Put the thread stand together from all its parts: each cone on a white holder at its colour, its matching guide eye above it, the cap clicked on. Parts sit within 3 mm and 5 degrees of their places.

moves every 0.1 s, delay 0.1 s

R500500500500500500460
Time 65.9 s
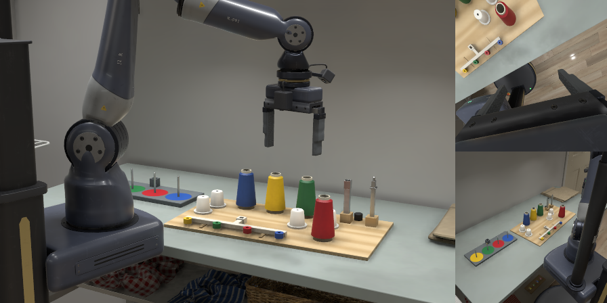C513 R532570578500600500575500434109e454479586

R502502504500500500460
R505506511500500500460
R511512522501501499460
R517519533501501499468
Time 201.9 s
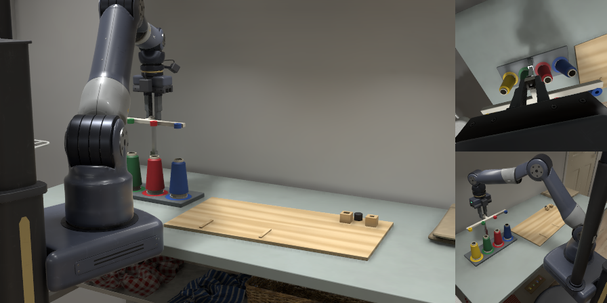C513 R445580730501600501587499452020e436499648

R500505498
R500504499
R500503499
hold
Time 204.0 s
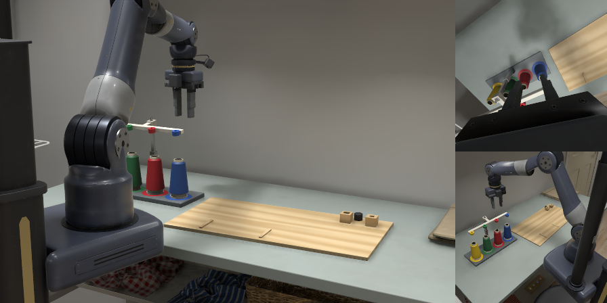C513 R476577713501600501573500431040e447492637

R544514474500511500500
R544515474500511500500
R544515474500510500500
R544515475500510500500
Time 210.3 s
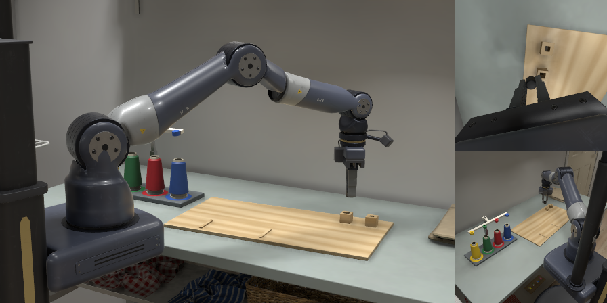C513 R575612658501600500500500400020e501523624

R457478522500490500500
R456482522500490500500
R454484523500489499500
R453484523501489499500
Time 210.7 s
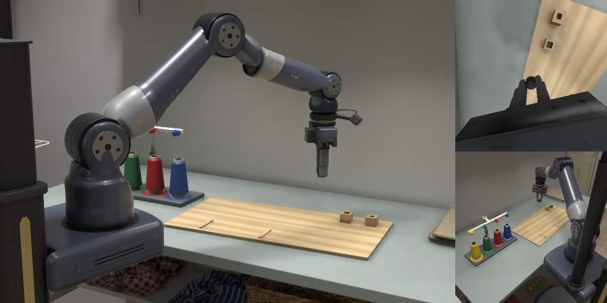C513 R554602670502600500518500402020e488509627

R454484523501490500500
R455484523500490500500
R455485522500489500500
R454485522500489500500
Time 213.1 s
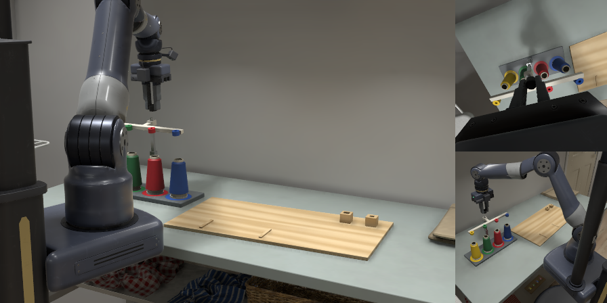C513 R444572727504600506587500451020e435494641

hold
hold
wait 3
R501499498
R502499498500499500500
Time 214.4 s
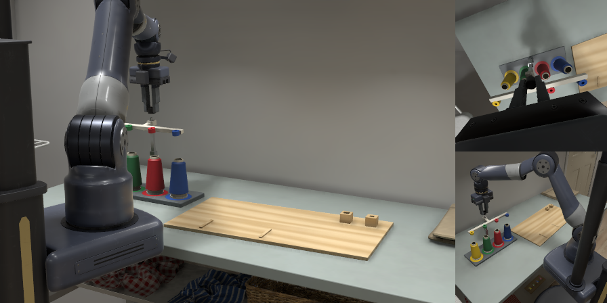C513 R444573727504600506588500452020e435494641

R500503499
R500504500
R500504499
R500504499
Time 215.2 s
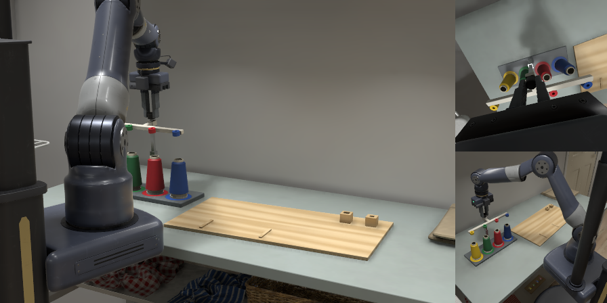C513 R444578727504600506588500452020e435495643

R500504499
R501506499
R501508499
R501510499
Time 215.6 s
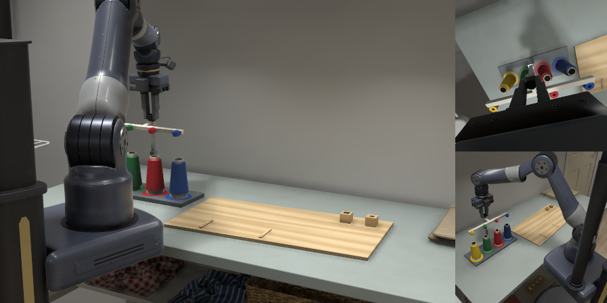C513 R444578727504600507588500452020e435495643

R501512499
R501513499
hold
hold
R500506498
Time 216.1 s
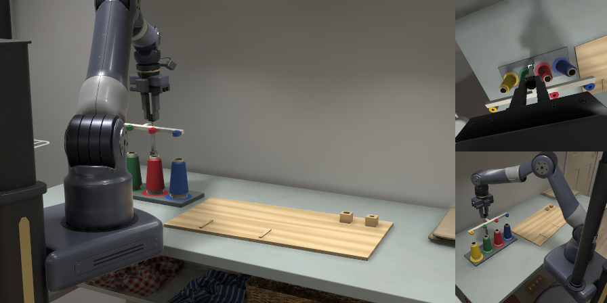C513 R444579728504600508588500452020e435495643

R500500498
R500499499
hold
hold
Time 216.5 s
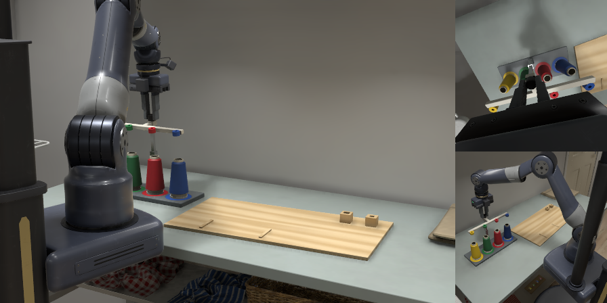C513 R444578728504600507588500452020e435495643

R500499499500500500530
hold
hold
hold
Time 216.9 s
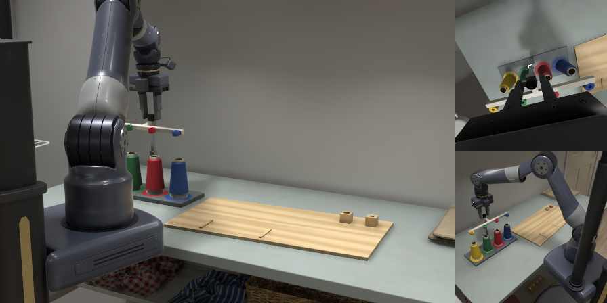C513 R444578728504600506588500452049e435495643

hold
hold
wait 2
R501493499500500500510
R501485498
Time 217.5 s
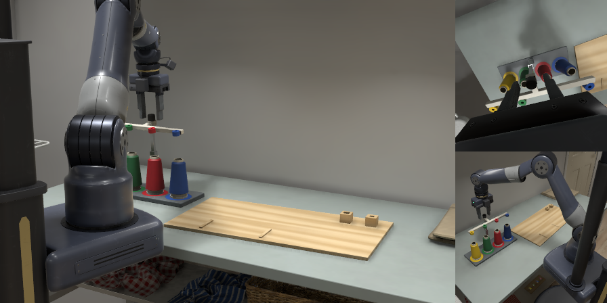C513 R444577728504600506588500452052e435495643

R500479492
R499477486
R498476479
R497478475
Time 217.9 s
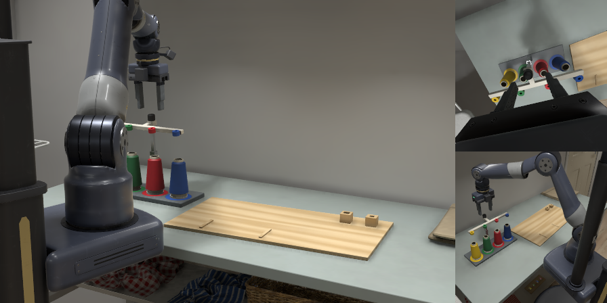C513 R444568722504600506588500452060e434490636

R498484479
R499490487
R500495494
R500498497
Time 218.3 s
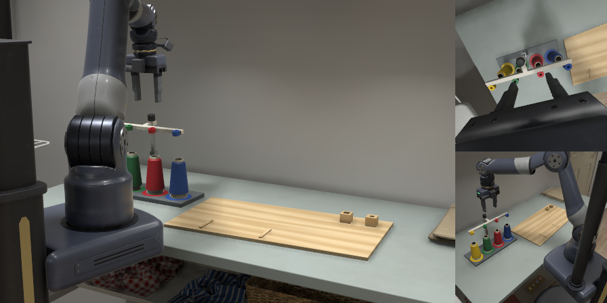C513 R443563716504600506588500452060e434487630

hold
hold
hold
hold
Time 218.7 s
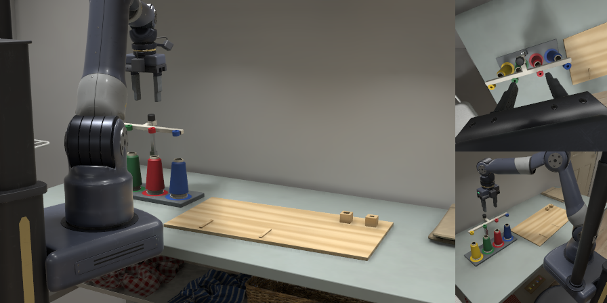C513 R443563716504600506588500452060e434487630

hold
hold
hold
hold
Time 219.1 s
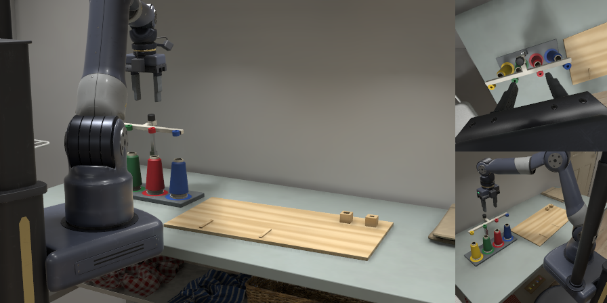C513 R443563716504600506588500452060e434487630

done
